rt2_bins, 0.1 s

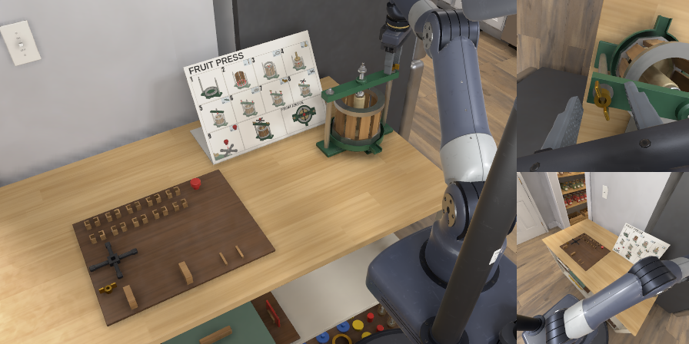R 638 -264 235, 0 0 -100, -50 87 0, 51. Base. Camera -347 664 1041, 66 -32 -68, -47 -88 -4

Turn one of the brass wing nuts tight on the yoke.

0 127 128 128 128 128 128 135 128 128 128
